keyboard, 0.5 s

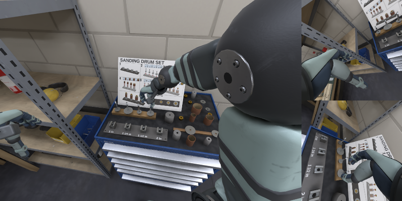R -14 368 376, 0 100 -1, -66 1 75, 42, tips 13 12 104, 20 67 105, 5 66 106, -8 34 56. L -318 276 156, 0 100 1, 39 1 -92, 81, tips 13 10 103, 18 -89 104, 3 -89 105, -11 -90 102. Base. Camera 548, 0 68 73, 100 0 0

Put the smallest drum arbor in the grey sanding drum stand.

R> a17 r9 w23 e10 x1 L> s1
